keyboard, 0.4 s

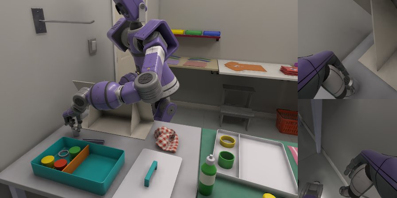R -224 704 1271, 40 92 4, -91 40 -8, 30, tips 15 24 124, 21 69 126, 4 69 125, -12 70 122. L -349 523 829, 0 100 0, 86 0 -51, 14, tips 16 -27 124, 15 -68 125, 6 -44 69, -10 -40 61. Base. Camera 1388, 1 40 92, 100 -2 0

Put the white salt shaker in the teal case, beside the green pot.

L> r17 x14 middle 0 0 -4 ring 0 -1 -3
